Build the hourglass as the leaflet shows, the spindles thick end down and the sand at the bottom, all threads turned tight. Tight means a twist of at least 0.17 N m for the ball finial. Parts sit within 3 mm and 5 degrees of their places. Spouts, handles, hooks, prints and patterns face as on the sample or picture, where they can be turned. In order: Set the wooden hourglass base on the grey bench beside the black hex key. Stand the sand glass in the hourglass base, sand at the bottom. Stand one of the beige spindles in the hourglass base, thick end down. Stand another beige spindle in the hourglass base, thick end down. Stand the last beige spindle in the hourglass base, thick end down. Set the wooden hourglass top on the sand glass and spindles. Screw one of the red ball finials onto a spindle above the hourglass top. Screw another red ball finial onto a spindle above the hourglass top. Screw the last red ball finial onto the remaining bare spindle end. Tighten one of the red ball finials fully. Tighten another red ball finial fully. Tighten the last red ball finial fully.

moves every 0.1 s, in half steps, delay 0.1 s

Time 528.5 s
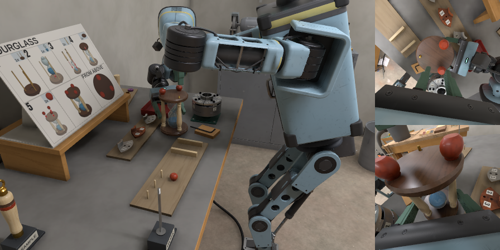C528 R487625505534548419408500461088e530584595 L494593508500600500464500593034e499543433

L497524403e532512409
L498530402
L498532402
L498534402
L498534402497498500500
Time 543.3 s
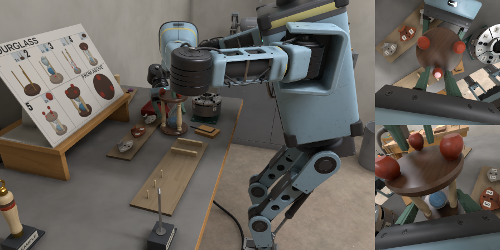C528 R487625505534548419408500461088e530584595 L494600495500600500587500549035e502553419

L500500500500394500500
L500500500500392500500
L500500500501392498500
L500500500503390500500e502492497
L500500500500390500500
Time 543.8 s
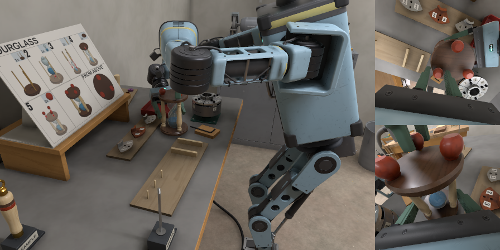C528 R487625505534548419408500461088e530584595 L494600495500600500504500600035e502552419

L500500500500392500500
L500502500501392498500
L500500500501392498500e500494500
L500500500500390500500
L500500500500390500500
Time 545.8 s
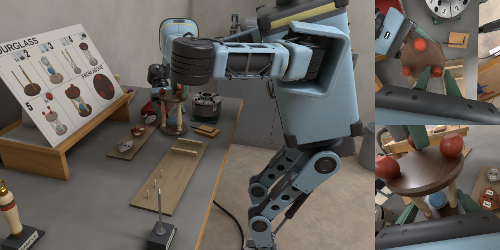C528 R487625505534548419408500461088e530584595 L494600495500600500582500442035e503547419

L500500500500452500479
L500500500500492500500
L503500500500530500500
L501500498500568500500
L500500500499596502500
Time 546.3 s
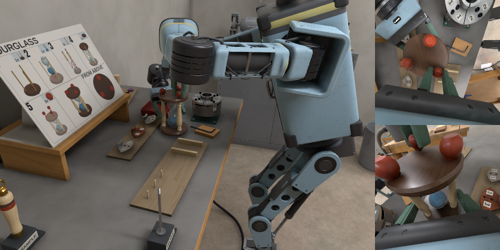C528 R487625505534548419408500461088e530584595 L494600495500600500588500453024e503546418

L500500500497606500500e499500502
L503500500498608499500
L503500500500610500500
L501500498499610502500
L501500498499610502500e500500500
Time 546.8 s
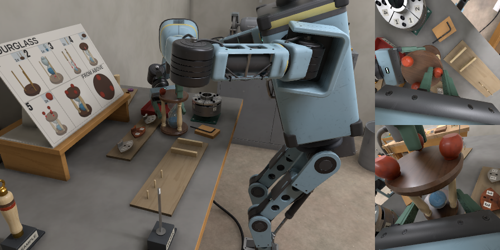C528 R487625505534548419408499461088e530584595 L494600495500600500508500400024e503548419

L501500498497610500500
L501500498497610500500
L501500498500608500500
L500500497500608500500
L500500497499610502500e500500500
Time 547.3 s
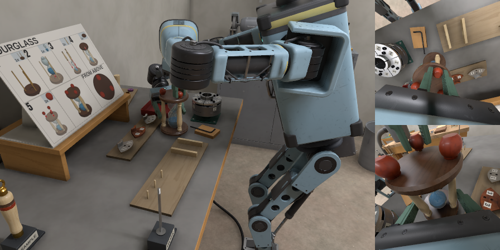C528 R487625505534548419408500461088e530584595 L494600495500600501418500443024e503549419

L500500500499610502500
L498500499497610500500
L500500497499608502500
L500500497499608502500e501500498
L500500497499608502500
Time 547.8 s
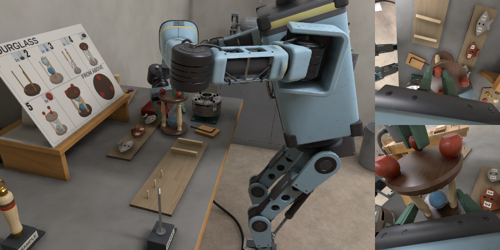C528 R487625505534548419408500461088e529584595 L495600495500600500409500542024e502551419

L498500499499610502500
L498500499499610502500
L498500499499610502500
L498500499499608502500e500498500
L498500499499608502500
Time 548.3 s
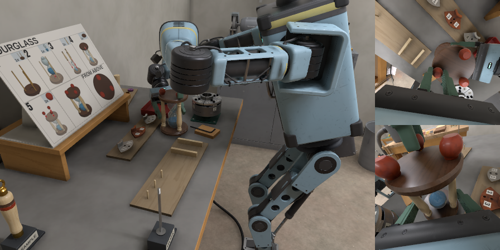C528 R487625505534548419408501461088e530584595 L495600495500600500490500599024e502552419

L498500499499610502500
L498500499499610502500
L498500499499608502500
L498500499499604502500e500498500
L500500500499580502500
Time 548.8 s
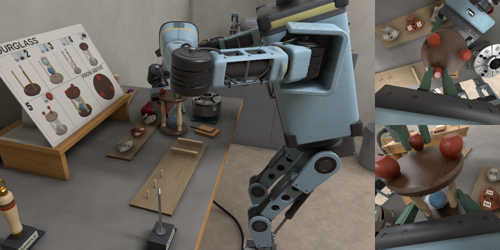C528 R487625505534548419408500461088e530584595 L494600495500600500580500560024e502553419

L500500500499552502500
L500500500500526500500
hold
hold
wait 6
L500500500500484500511
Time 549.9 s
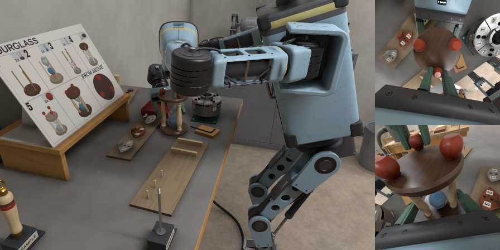C528 R487625505534548419408500461088e530584595 L494600495500600500595500530024e502553419

L500500500500462500500
L500500500500430500500
L500500500500404500500e500494500
L500500500501394498500
L500500500501392498500
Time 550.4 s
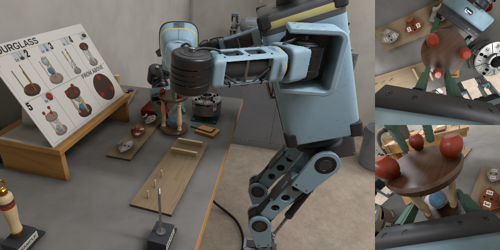C528 R487625505534548419408500461088e530584595 L494600495500600500570500572035e502552419

L500500500501390498500e500494500
L500500500500390500500
L500500500500390500500
L502500501501392498500
L500500500501392498500e501492498
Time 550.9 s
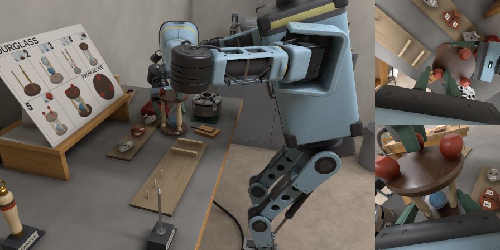C528 R487625505534548419408500461088e529584595 L494600495500600500474500597035e502551419

L500500500501390498500
L500500500500390500500
L501500498500392500500
L500500500501392498500e501494498
L500500500501390498500
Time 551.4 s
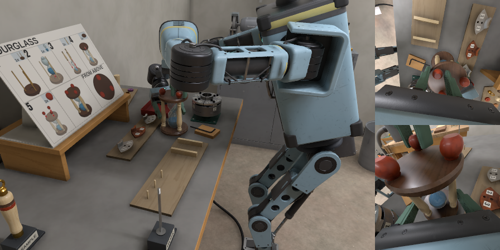C528 R487625505534548419408500461088e529584595 L494600495500600500404500527035e502550419

L500500500500390500500
L500500500500392500500
L502500501500390500500e500492500
L500500500501390498500
L500500500501392498500
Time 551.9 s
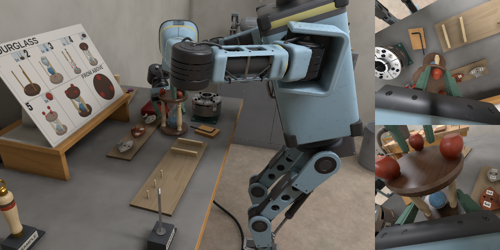C528 R487625505534548419408500461088e530584595 L494600495500600500428500430035e503549419

L500500500500392500500
L500500500500392500500e501490498
L500500500500390500500
L500498500500390500500
L500500500501392498500
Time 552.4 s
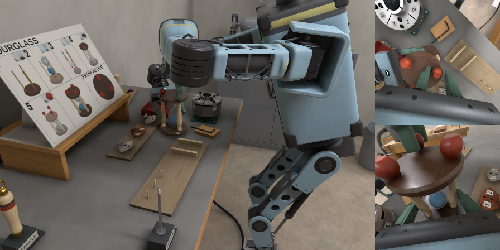C528 R487625505534548419408500461088e530584595 L494600495500600500523500403035e503547419

L500500500501392498500e501492498
L500500500500394500500
L502500501500420500500
L500500500500452500479
L500500500500492500500
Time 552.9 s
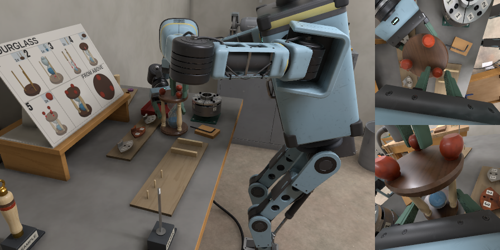C528 R487625505534548419408500461088e530584595 L494600495500600500592500462035e503546419

L500500500500530500500
L501500498500568500500
L501500498500596500500e501500498
L503500500500608500500
L503500500497608500500
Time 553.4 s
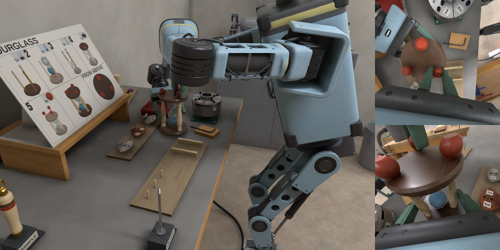C528 R487625505534548419408500461088e530584595 L494600495500600500571501430024e503547418

L501500498497608500500
L500500500498610499500
L501500498500610500500e500500500
L501500498499610502500
L501500498499608502500
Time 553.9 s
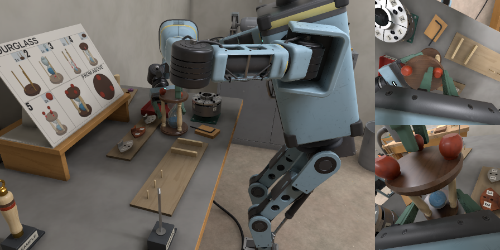C528 R487625505534548419408500461088e529584595 L494600495500600500476500403024e503548419

L501500498497610500500
L500500497497610500500
L500500497500610500500e501502498
L500500497500610500500
L500500497499610502500
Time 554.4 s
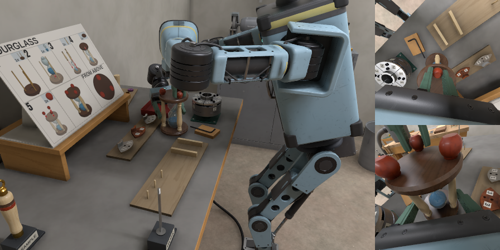C528 R487625505534548419408500461088e529584595 L494601495500600500404500471023e503550419

L498500499499608502500
L498500499499608502500e500498500
L498500499499608502500
L500500497499610502500
L500500497499610502500
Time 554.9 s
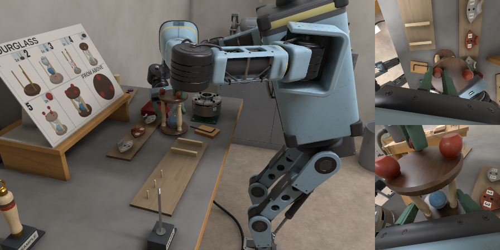C528 R487625505534548419408501461088e529584595 L494601495500600501426500568023e502551419

L498500499499610502500
L498500499497608500500e499498502
L498500499499608502500
L498500499499610502500
L498500499499610502500
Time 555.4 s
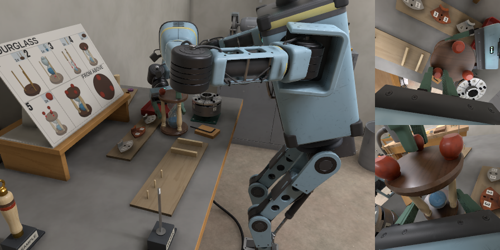C528 R487625505534548419408500461088e529584595 L494601495500600500521500598023e502552419

L498500499499608502500
L500500500499604502500e500496500
L500500500499580502500
L500500500499552502500
L500500500500526500500
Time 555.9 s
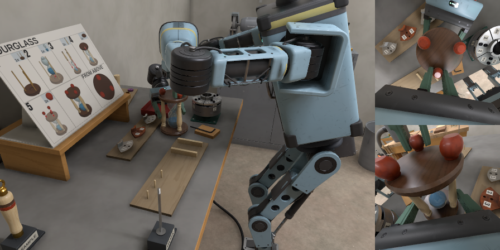C528 R487625505534548419408500461088e529584595 L494601495500600500591500540023e502552419

hold
hold
hold
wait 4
L500500500500482500512
L500500500500460500500
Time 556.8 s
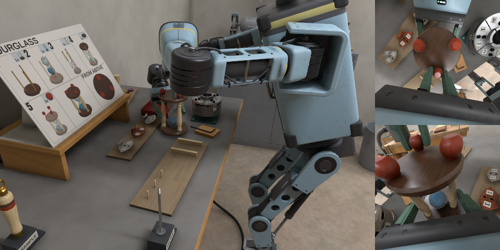C528 R487625505534548419408500461088e529584595 L494601495500600500595500531023e502553419

L500500500500432500500
L500500500500406500500
L500500500501394498500e501492498
L500500500501392498500
L500500500500390500500
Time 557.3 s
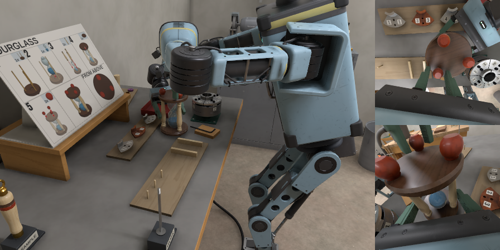C528 R487625505534548419408500461088e529584595 L494601495500600500545500589035e502552419

L500500500500390500500
L500498500501392498500
L500500500501392498500e501492498
L501500498500390500500
L500498500500390500500
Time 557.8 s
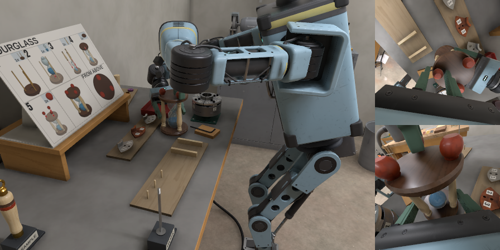C528 R487625505534548419408500461088e530584595 L494601495500600500446500584035e502551419

L500502500501392498500
L500502500501390498500e501494498
L500500500500390500500
L500498500500392500500
L502500501500392500500
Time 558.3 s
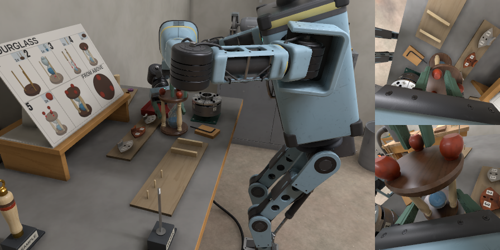C528 R487625505534548419408500461088e530583595 L494601495500600500400500496035e503550419

L500500500501392498500e501492498
L500500500501392498500
L500498500500390500500
L500500500500390500500
L500500500500390500500e500492500
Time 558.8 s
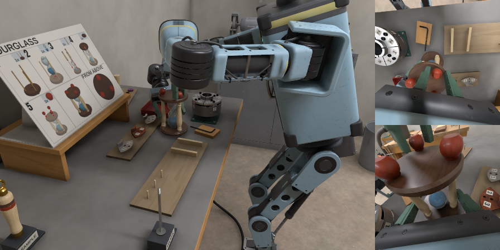C528 R487625505534548419408500461088e530584595 L494601495500600500452500412035e503549419

L501500498500390500500
L500500500500392500500
L500500500500392500500
L500500500501390498500e501494498
L500500500501392498500
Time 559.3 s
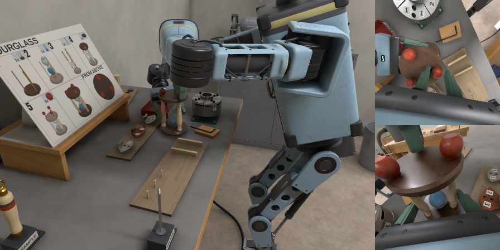C528 R487625505534548419408500461088e530584595 L494601495500600500552500414035e503548419

L500500500500396500500
L502500501500420500500
L500500500500450500479
L500500500500492500500e500494500
L500500500500530500500e501492498
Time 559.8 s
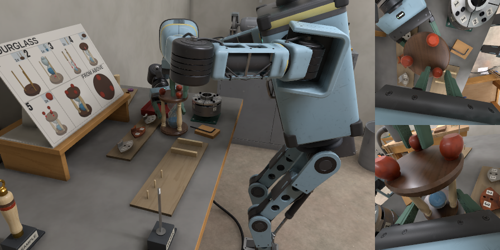C528 R487625505534548419408500461088e530584595 L494601495500600500595500469029e503547419

L500500500500568500500
L500500500500596500500
L501500498500606500500
L503500500499608502500
L503500500499610502500
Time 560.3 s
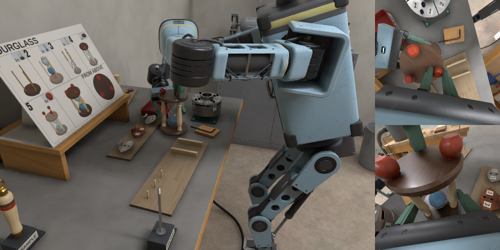C528 R487625505534548419408500461088e530584595 L494601495500600501547501412023e503548418

L501500498497610500500e499500502
L501500498498610499500
L501500498498610499500
L501500498499610502500
L501500498499610502500e500500500
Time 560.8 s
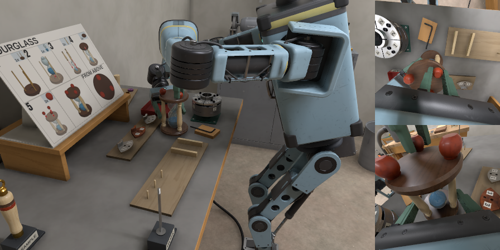C528 R487625505534548419408500461088e529584595 L494601495500600500448500415023e503549419

L501500498499608502500
L500500497497608500500
L500500497497610500500
L500500497500610500500e501500498
L500500497500610500500
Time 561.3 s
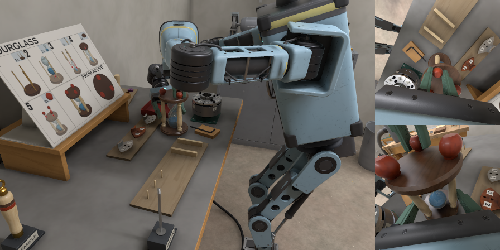C528 R487625505534548419408501461088e529584595 L494601495500600500400500502023e502550419

L500500497499608502500
L498500499499608502500
L498500499499610502500
L498500499499610502500e500498500
L498500499499608502500
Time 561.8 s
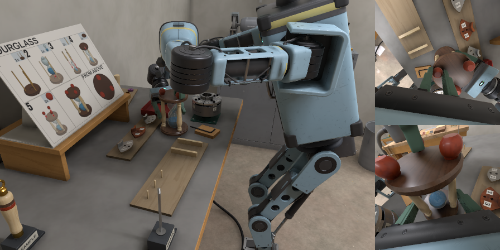C528 R487625505534548419408501461088e529584595 L495601495500600500451500587023e502552419

L498500499499608502500
L498500499499610502500
L498500499499610502500
L498500499499610502500e500498500
L498500499499608502500
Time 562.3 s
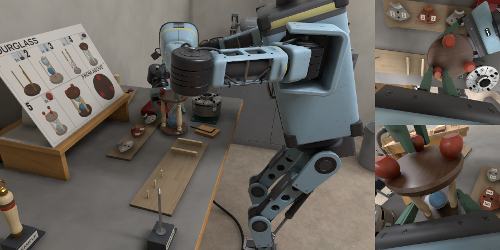C528 R487625505534548419408500461088e529584595 L495601495500600500550500586023e502553419

L498500499499604502500
L498500499499580502500
L498500499499552502500
L500500500499524502500
hold
